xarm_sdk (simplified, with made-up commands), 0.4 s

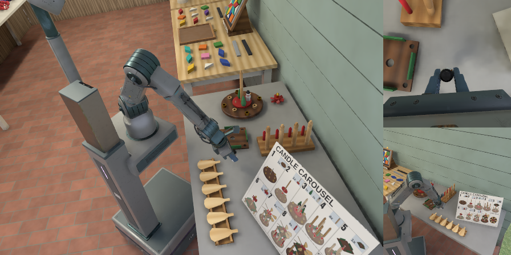R 177 -450 65, 33 -28 -90, -64 -77 0, 26. Base. Camera -507 -927 1027, 51 53 -67, 62 -78 -14
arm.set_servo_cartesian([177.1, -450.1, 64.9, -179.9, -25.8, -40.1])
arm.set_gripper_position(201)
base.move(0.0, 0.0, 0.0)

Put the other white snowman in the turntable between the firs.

arm.set_servo_cartesian([263.4, -398.1, 79.6, -179.9, -25.7, -40.6])
arm.set_gripper_position(2)
base.move(-0.1, 0.0, 0.0)
